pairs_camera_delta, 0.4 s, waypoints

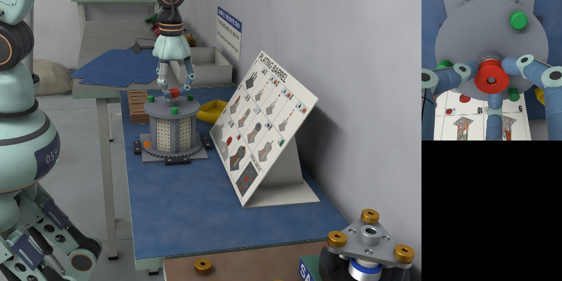R -101 -131 1190, -2 90 43, 39 -39 84, 30, tips 0 -23 146, 22 7 145, -17 15 146. Base. Camera 556, 3 -90 -43

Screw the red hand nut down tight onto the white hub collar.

position x=+0 y=-1 z=+0 rotation rx=+0.0 ry=+0.9 rz=+0.5 grip=+1 thumb thumb_x=+0 thumb_y=-2 thumb_z=+0 index index_x=+2 index_y=+1 index_z=+0 middle middle_x=-2 middle_y=+1 middle_z=+0 | base forward=+0 left=-1 turn_left=+0.0
